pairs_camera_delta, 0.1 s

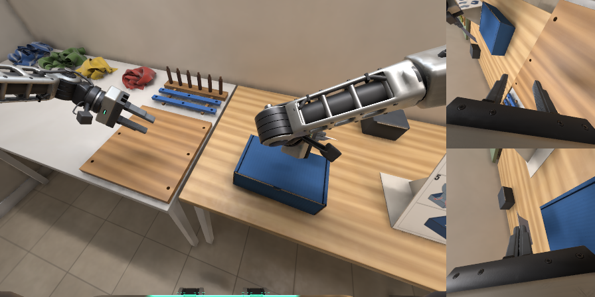R 251 -34 468, 76 3 65, -24 94 24, 0. L -232 -73 545, 77 40 50, -64 46 61, 50. Base. Head 0 52. Camera 541, 0 -62 -79

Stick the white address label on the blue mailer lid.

R: position x=-37 y=+19 z=-10 rotation rx=-0.3 ry=-0.1 rz=+0.5 grip=-1 | L: position x=+0 y=+0 z=+0 | base forward=+0 left=+0 turn_left=+0.0
